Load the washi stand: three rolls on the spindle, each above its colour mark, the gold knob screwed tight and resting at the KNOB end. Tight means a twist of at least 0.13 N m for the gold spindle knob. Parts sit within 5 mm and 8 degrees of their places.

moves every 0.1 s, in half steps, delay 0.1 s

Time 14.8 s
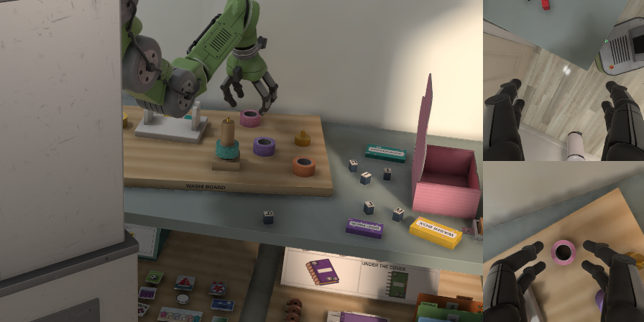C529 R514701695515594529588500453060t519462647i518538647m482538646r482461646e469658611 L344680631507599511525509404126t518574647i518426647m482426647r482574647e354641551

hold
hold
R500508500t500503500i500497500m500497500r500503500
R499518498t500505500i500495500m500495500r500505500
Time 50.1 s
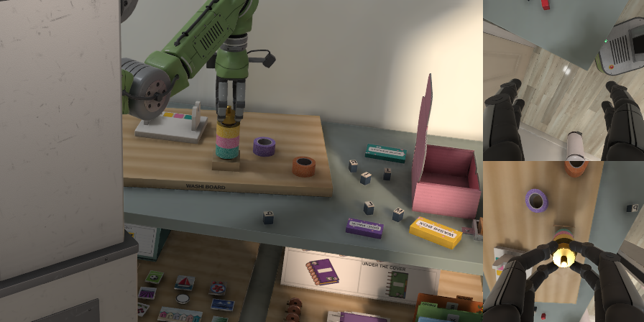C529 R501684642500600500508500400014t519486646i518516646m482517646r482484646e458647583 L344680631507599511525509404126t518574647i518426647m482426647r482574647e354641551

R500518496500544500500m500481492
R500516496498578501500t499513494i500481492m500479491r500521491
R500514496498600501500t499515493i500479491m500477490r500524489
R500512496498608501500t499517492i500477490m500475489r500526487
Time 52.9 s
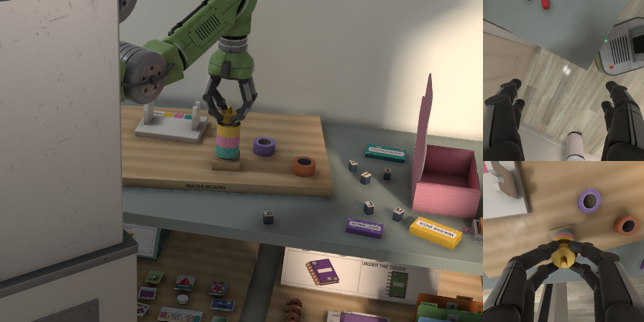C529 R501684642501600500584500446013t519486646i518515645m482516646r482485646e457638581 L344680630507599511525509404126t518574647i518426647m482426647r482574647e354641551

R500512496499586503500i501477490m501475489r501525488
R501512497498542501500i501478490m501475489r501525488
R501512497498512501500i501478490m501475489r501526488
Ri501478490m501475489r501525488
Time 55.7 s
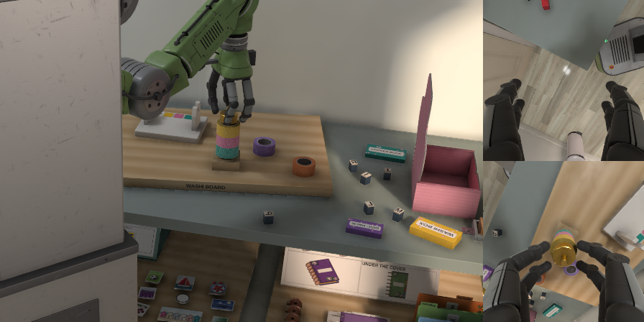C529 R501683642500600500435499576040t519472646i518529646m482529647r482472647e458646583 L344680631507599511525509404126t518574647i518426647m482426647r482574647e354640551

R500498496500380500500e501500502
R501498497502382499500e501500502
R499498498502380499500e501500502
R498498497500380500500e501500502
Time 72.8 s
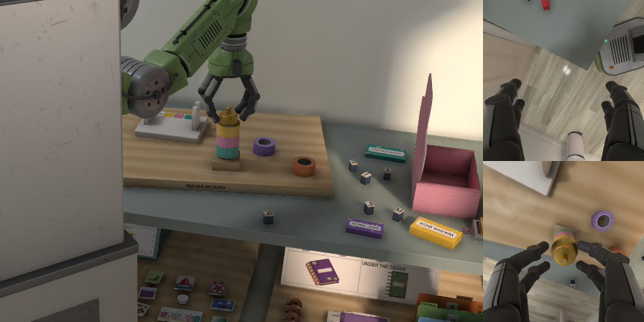C529 R501684642500600500587500550041t519471646i518529646m482529646r482470647e458647583 L344680631507599511525509404126t518574647i518426647m482426647r482574647e354639550

R501498497500380500500e500496500
R500500496500382500500e499498498
R498500497500380500500e500500500
R499498498500380500500
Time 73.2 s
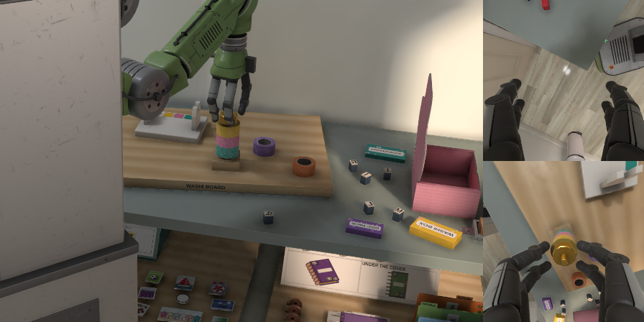C529 R501684642500600500516500599041t518472647i518528646m482529646r482471647e458647583 L344680631507599511525509404126t518574647i518426647m482426647r482574647e354638550

R499498498500382500500e503504501
R501500497500380500500e500500500
R501498497500380500500e500498500
R498498497500380500500e501500502
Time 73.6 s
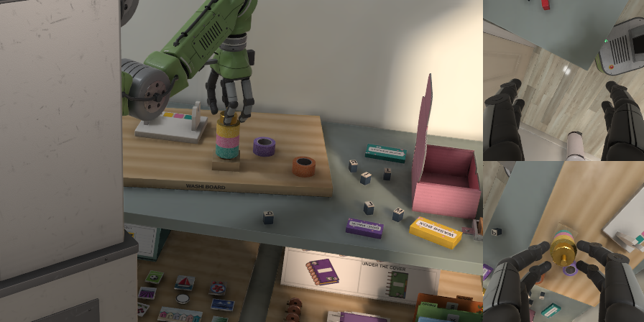C529 R501684642500600500434500575041t518472647i518528646m482529646r482471647e458647583 L344680631507599511525509404126t518574647i518426647m482426647r482574647e354638550

R498498497500380500500e500500500
R499500498500382500500e499498498 Le500502500
R501498497500380500500
R501498497500380500500
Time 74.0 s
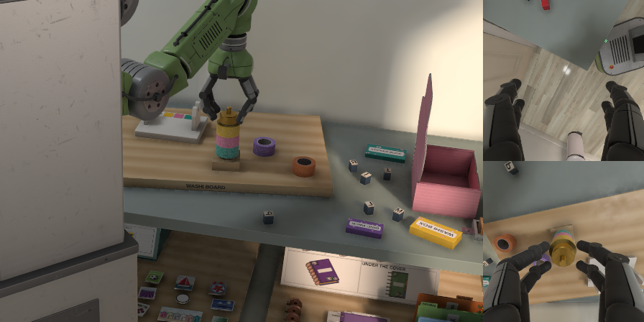C529 R501684642500600500400500495041t518472647i518528646m482529646r482471647e458647584 L344680630507599511525509404126t518574647i518426647m482426647r482574647e354638550

R501498497502382499500
R499498498502382499500
R498498497500380500500
R498498497500380500500
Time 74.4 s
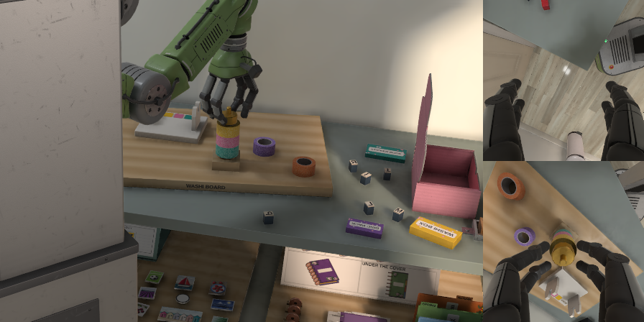C529 R501683642500600500440500420041t518472647i518528646m482529646r482471647e458649584 L344680631507599511525509404126t518574647i518426647m482426647r482574647e354638550

R500500496500380500500
R501500497500388500500
R501498497500430500500
R499498498500474500500
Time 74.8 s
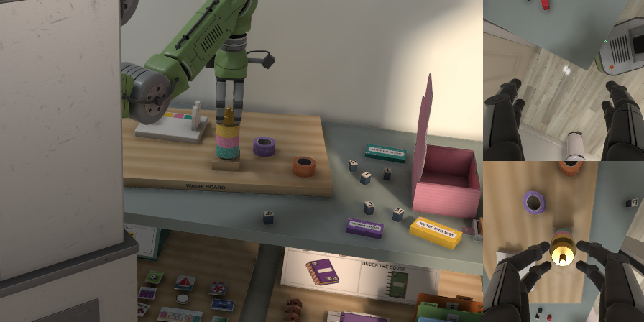C529 R501684642500600500519500402041t518472647i518528646m482529646r482471647e459649584 L344680631507599511525509404126t518574647i518426647m482426647r482574647e354638550

hold
hold
R500498496t500503500i500498500m500498500r500503500
Rt500508500i500492500m500493500r500508500
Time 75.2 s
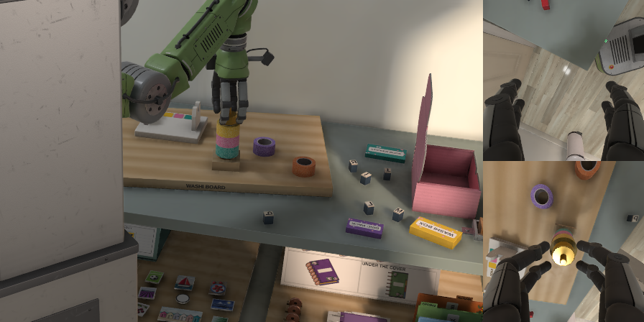C529 R501684642500600500523500403040t518472647i518528646m482528646r482472647e459649584 L344680631507599511525509404126t518574647i518426647m482426647r482574647e354638550

Rt500512500i500489500m500489500r500512500
Rt500512500i500489500m500489500r500512500
Rt500505500i500490500m500489500r500507500
Rt500500499i500501500m500496501r500505500
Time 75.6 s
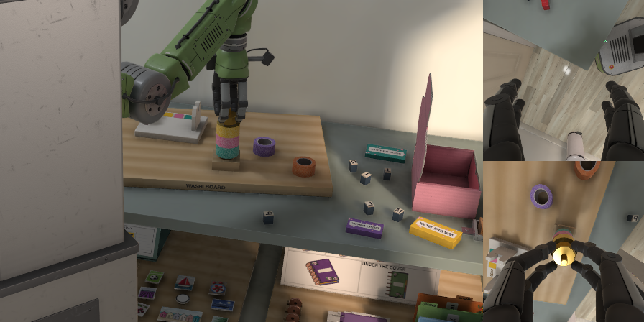C529 R501684642500600500523500403021t518482647i518519647m482518647r482483647e458649584 L344680631507599511525509404126t518574647i518426647m482426647r482574647e354638550

Rt500507497i500492497m500494498r500508497
Rt500519492i500478490m500480490r500523489
Rt500523490i500471486m500474486r500528485
Rt500520491r500526487
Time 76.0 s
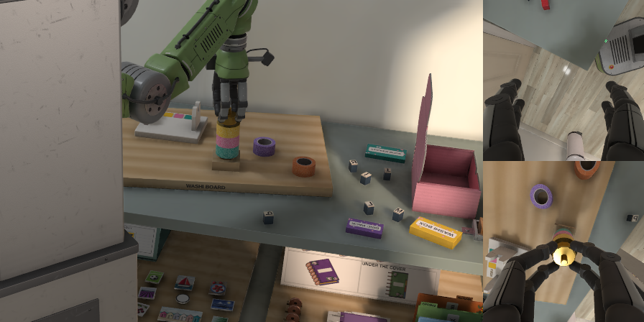C529 R501684642500600500523500403016t519485646i518517646m482515646r482486645e458649584 L344680631507599511525509404126t518574647i518426647m482426647r482574647e354638550

Ri500472487
Rr500524488
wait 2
R499504498500510500500
R499510498500528500500
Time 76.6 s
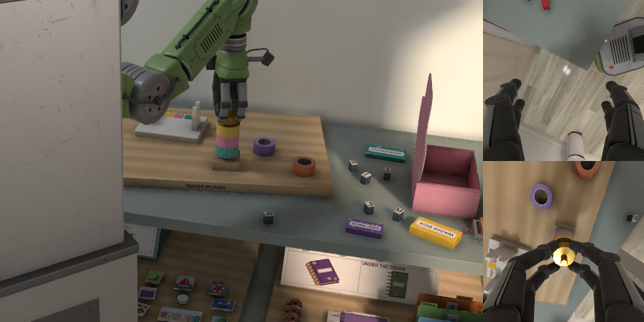C529 R501684642500600500518500402015t520486646i518517646m482515645r482486645e458649584 L344680631507599511525509404126t518574647i518426647m482426647r482574647e354638550

R499514498500562500500t499519491i500471486m500475488r500526487
R498520497501592502500t498522489i500468483m500471485r500529484
R500520496501606502500t498524487i500465480m500468482r500533481
R501520497498610501500t499526486i500464479m500466480r500535479
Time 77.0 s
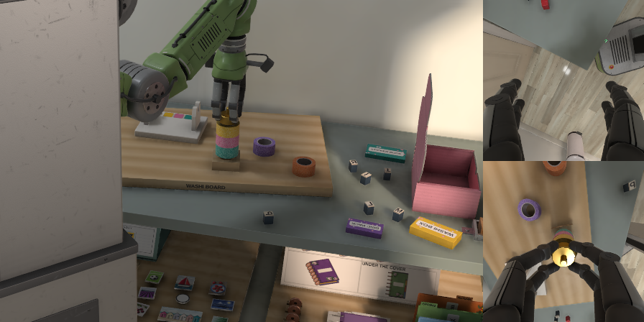C529 R501684642500600501462501407014t519486645i518516645m482515645r482486645e458647583 L344680630507599512525509404126t518574647i518426647m482426647r482574647e354638550

R501520497498612501500
R500520496499612503500e498502497
R500518496499610503500e499512498
R501518497498612501500e499512498
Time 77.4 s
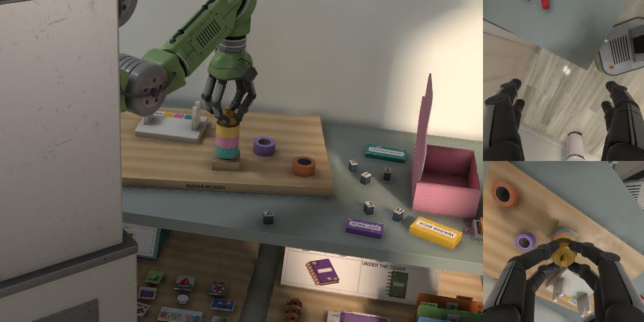C529 R501684642500600501407500463013t520487645i518516645m482514645r482486645e458645583 L344680630507599511525509404126t518574647i518426647m482426647r482574647e354639551

R501518497498612501500e498510497
R500518496498612501500e498508497
R500518496498612501500e498510497
R500518496498612501500e499510498
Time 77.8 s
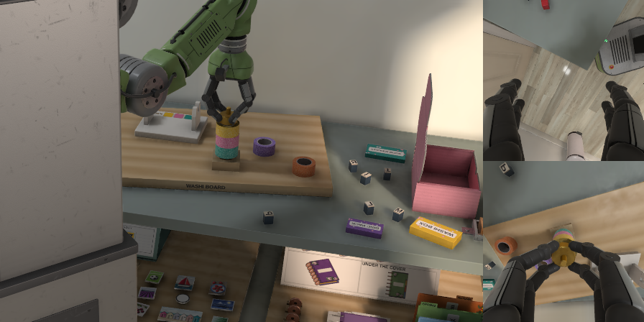C529 R501684642500600501415500552013t520487645i518516645m482514645r482486645e458645583 L344680630507599511525509404126t518574647i518426647m482426647r482574647e354639551

R500518496498612501500e499510498
R500518496498612501500e498508497
R500518496499610503500e498508497
R500518496499612503500e499508498
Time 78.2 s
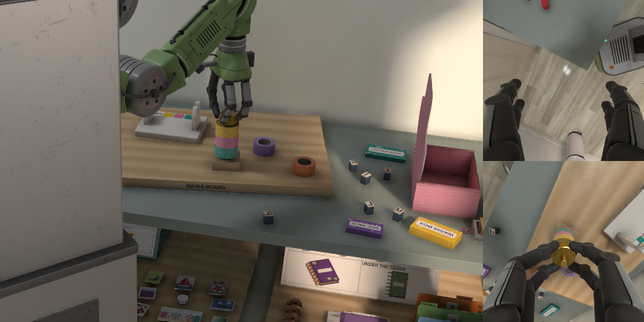C529 R501684642500600501469499595013t520487645i518516645m482514645r482487645e457645582 L344680630507599511525509404126t518574647i518426647m482426647r482574647e354639551

R500518496498612501500e498508497
R498518497498612501500e496508498
R498518497499612503500e499508498
R500518496499612503500e500508500
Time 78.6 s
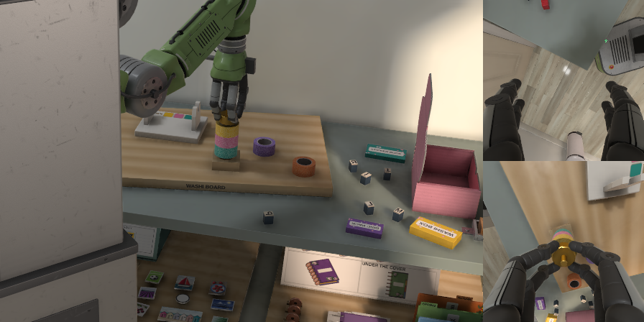C529 R501684642501600501557499582013t520487645i518516645m482514645r482487645e457645582 L344680630507599511525509404126t518574647i518426647m482426647r482574647e354639551

R500518496498612504500e500508500
R498518497498612504500e500508500
R498518497499612503500e499508498
R498518497499612503500e499508498
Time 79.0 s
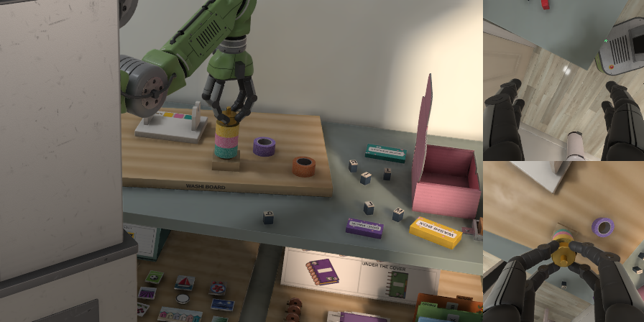C529 R501684642501600501597499525013t520487645i518516645m482514645r482487645e457645582 L344680630507599511525509404126t518574647i518426647m482426647r482574647e354639551

R498518497499612503500e499506498
R498518497499608503500e499508498
R498518497499590503500
R498518497499570503500
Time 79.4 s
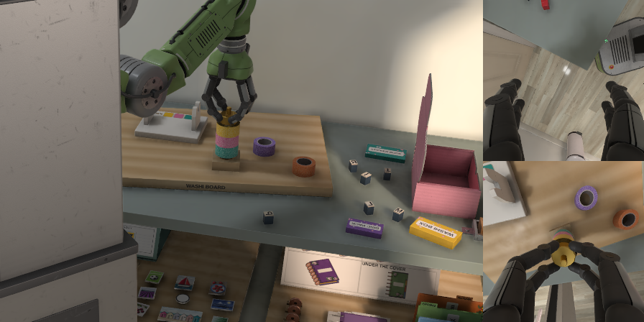C529 R501684642501600500587499451013t520487645i518516645m482514645r482487645e457644582 L344680630507599511525509404126t518574647i518426647m482426647r482574647e354639551

R498518497499546503500
R498518497499530503500e498508497
Re498514497
hold
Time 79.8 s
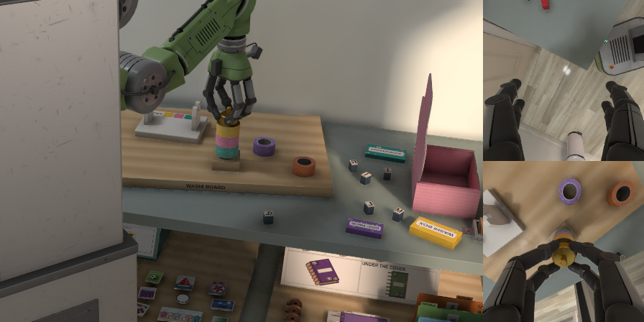C529 R501684642501600500573500432013t520487645i518516645m482514645r482487645e457643582 L344680630507599511525509404126t518574647i518426647m482426647r482574647e354639551

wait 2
R498514497t499513494i500481492m500482492r500519491
R498512497t500499500i500499500m500499500r500501500
R498508497i500501500m500501500r500499500
R498504497t500499500m500501500r500499500
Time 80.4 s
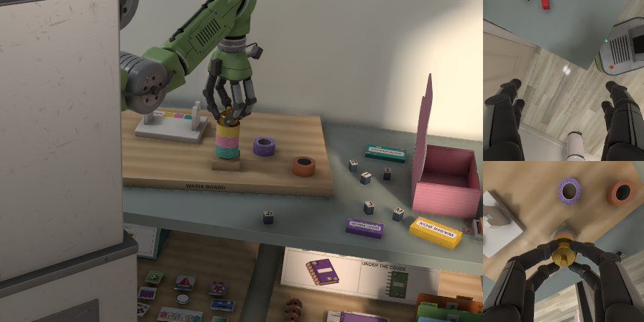C529 R501684642500600500573500432018t520485645i518518646m482516645r482485645e457643582 L344680631507599511525509404126t518574647i518426647m482426647r482574647e354639551

R498500497t500499500i500501500m500501500r500499500
R500498496500494500500t500498500i500501500m500502500r500498500
R500496496500454500500t499490500i500508500m500510500r500489500
R498496497500410500500t498486501i500511501m500514502r500486501
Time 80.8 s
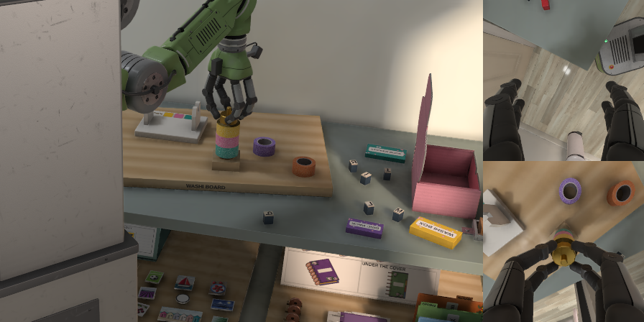C529 R501684642500600500582500443024t520481645i518521646m482519645r482482645e457643582 L344680631507599511525509404126t518574647i518426647m482426647r482574647e354639551

R499496498500390500500t498487501i500510501r500486501
R501496497500386500500t499495501i500504501m500505501r500494501
R501498497501386502500t500500501r500499500
R501500497501386502500t500502500i500499500m500498500r500502500
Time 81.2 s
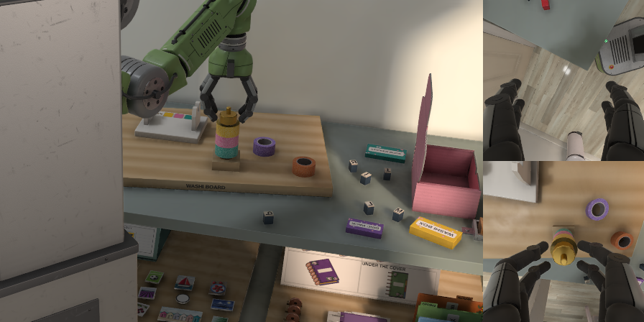C529 R501683642500600500598500522043t518470647i518529647m482530647r482470646e458646583 L344680631507599511525509404126t518574647i518426647m482426647r482574647e354639551

R501498497500386500500i500499500m500499500e501504502
R499498498500394500500
R498498497500434500500e501500502
R500500496500476500500
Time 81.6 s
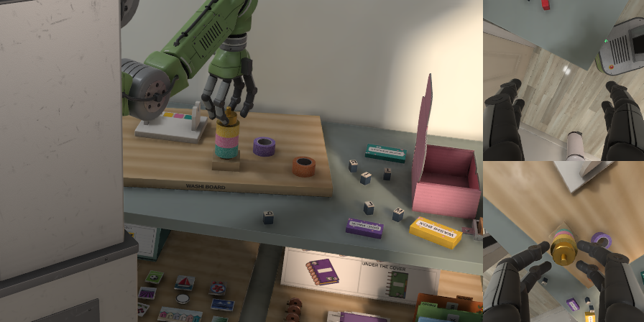C529 R501683642500600500560500580041t518472646i518529647m482529647r482472646e458647584 L344680631507599511525509404126t518574647i518426647m482426647r482574647e354639550

hold
hold
R499498498t500503500i500497500m500497500r500502500
Rt500508500i500491500m500492500r500508500
Rt500512500i500488500m500488500r500512500
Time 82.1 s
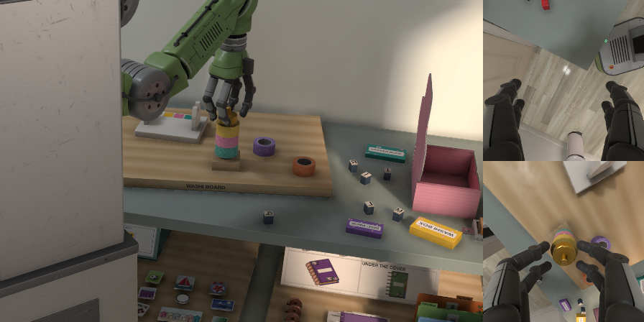C529 R501684642500600500559500581038t518473646i518527647m482527647r482473646e458647584 L344680631507599511525509404126t518574647i518426647m482426647r482574647e354639550

Rt500512500i500488500m500488500r500512500
Rt500502499i500496499m500496499r500503499
Rt500509496i500485494m500485494r500514495
Rt500518491i500473486m500473486r500525487
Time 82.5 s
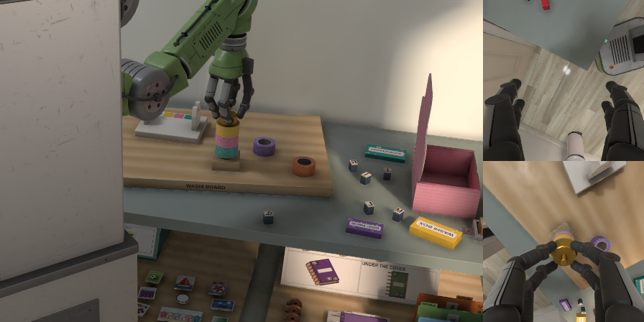C529 R501683642500600500559500581021t519482647i518519647m482519647r482482646e458647584 L344680631507599511525509404126t518574647i518426647m482426647r482574647e354639550

Rt500523489i500467483m500468483r500532483
Rt500519491i500473486m500475487r500527486
Rt499516493i500477489m500478490r500524489
hold
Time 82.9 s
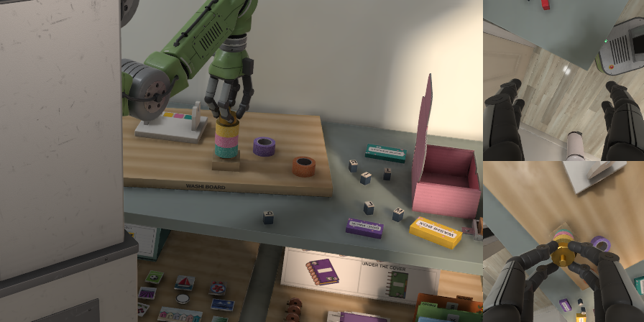C529 R501684642500600500559500581014t520485645i518515645m482514645r482484645e458647583 L344680631507599511525509404126t518574647i518426647m482426647r482574647e354639550

hold
R501504497502508499500
R501510497502518499500
R500512496500530500500
R498518497498542501500t499518491i500474486m500475487r500527486
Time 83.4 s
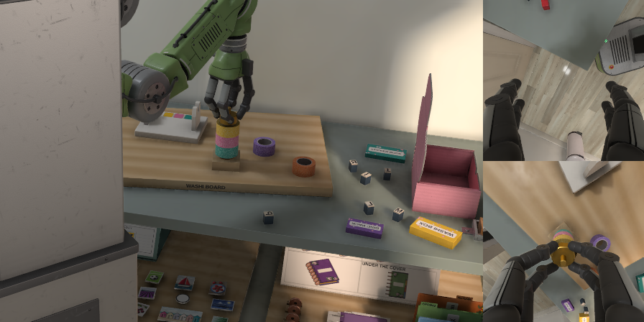C529 R501684642500600501568499573014t519485645i518515645m482515645r482484645e458647583 L344680630507599511525509404126t518574647i518426647m482426647r482574647e354639550

R498518497499556503500t499521490i500470484m500471485r500530484
R498518497499560503500t499523488i500467481m500468482r500533481
R501516497498540501500
Rm500467481
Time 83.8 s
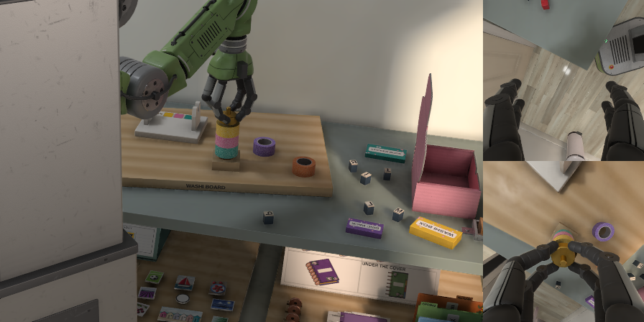C529 R501684642500600501589499546013t519486644i518514645m482514644r482485644e458645583 L344680630507599511525509404126t518574647i518426647m482426647r482574647e354639551

Ri500467481
hold
R498518497499504503500
R498522497499518503500
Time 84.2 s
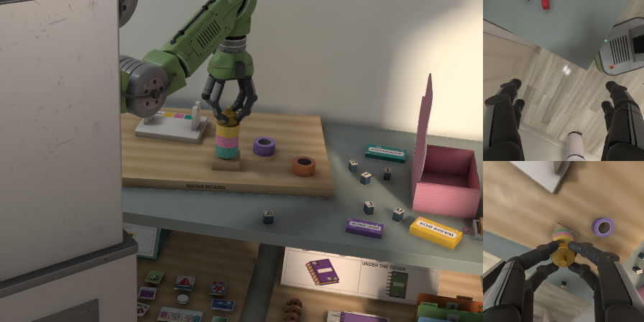C529 R501684642500600501590499543012t519486644i518514645m482514644r482485644e458645583 L344680630507599511525509404126t518574647i518426647m482426647r482574647e354639551

R498528497498534501500
R500532496498550501500
R500532496499564503500
R500534496498574504500
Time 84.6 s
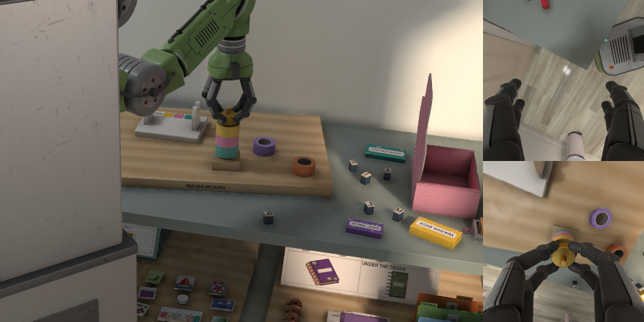C529 R501685642502600501599498510012t520486644i518515645m482515644r482485644e457643582 L344680630507599512525509404126t518574647i518426647m482426647r482574647e354639551

R498534497498580504500
R498536497498576504500
R498536497500570504500
R498536497500562504500
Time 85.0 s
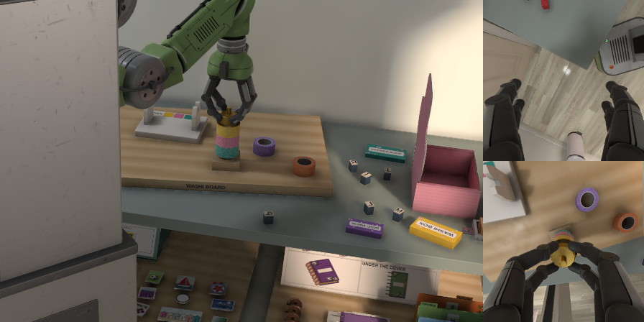C529 R501685642501600501588500453012t520486644i518515644m482515644r482485644e457640582 L344680630507599512525510404126t518574647i518426647m482426647r482574647e354639551

R498536497498554504500
R500532500499542503500
R501528502499530503500
R500526500499518503500
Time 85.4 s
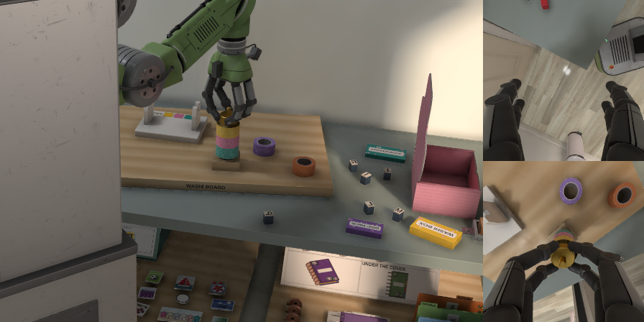C529 R501685642501600500574500433012t520486644i518514644m482514643r482484644e457639582 L344680630507599512525510404126t518574647i518426647m482426647r482574647e354639551

hold
hold
hold
R498520501t499511495i500482493m500483493r500518493
R498514501t499500500i500499500m500499500r500501500
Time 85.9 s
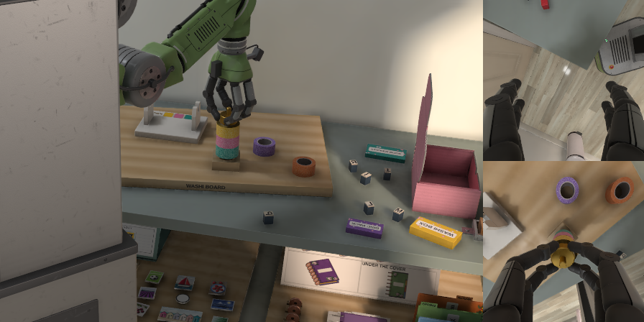C529 R501685642500600500572500431012t520486644i518514644m482514644r482485644e457639582 L344680630507599512525509404126t518574647i518426647m482426647r482574647e354639551

R500510500t500499500i500501500m500501500r500499500
R499506498t500498500i500501500m500501500r500499500
R498500497t500498500i500501500m500501500r500499500
R498496497t500498500i500502500m500502500r500498500
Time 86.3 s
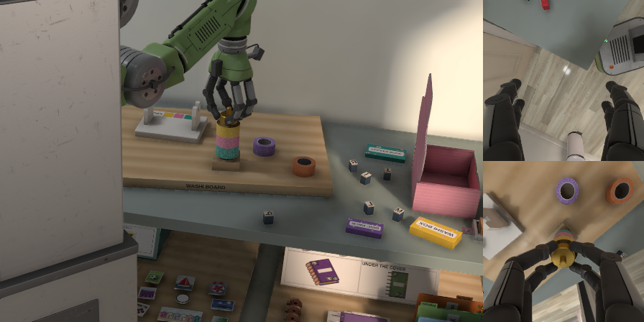C529 R501685642500600500572500430016t520484644i518517644m482516644r482482644e457640582 L344680631507599511525509404126t518574647i518426647m482426647r482574647e354639551

Rt499489501i500511501m500511501r500489501
R499498498t499479502i500520502m500521502r500480502
Rt498472501i500525501m500525502r500471501
Rt499483501i500516501m500517501r500483501
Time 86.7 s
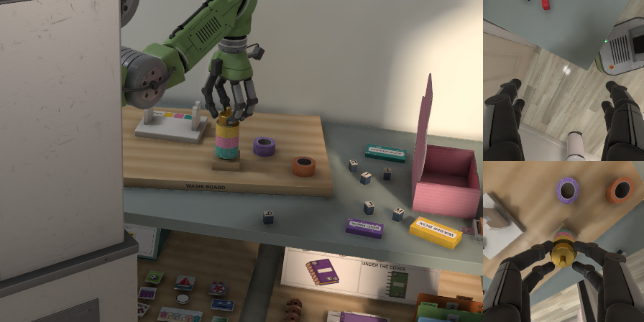C529 R501684642500600500571500430053t519465646i518533646m482533646r482465646e457640582 L344680631507599511525509404126t518574647i518426647m482426647r482574647e354639550

Rt499494501m500508501r500493501
R501498497500498500500r500501501e500508500
R501500497500490500500t500502500
R501502497500476500500
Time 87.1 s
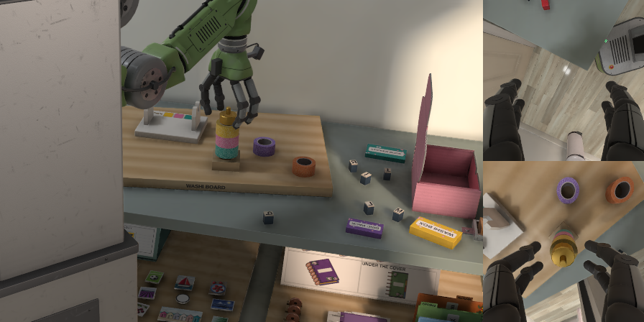C529 R501684642500600500573500431067t518458647i518541646m482542647r482458647e457641582 L344680631507599511525509404126t518574647i518426647m482426647r482574647e354639551

R499504498502454499500
R498506497502434499500
R498508497500414500500
R501512497504398502500
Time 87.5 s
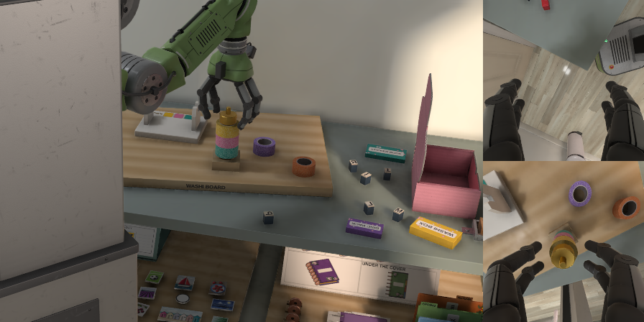C529 R501685642500600500593500464066t519459646i518541646m482542647r482458647e457644582 L344680631507599511525509404126t518574647i518426647m482426647r482574647e354639551

R502516496518396510500
R503518493533404520500
R507516491546428531500
R507516491551450539500
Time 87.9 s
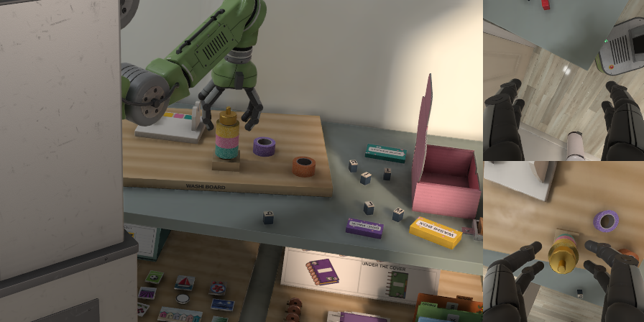C529 R501689642486598514593509536066t519459646i518541646m482542647r482458647e460650579 L344680631507599511525509404126t518574647i518426647m482426647r482574647e354639551

R507516491553466543500
R507516491555474544500
R505516492556480543500
R503516493559482539500
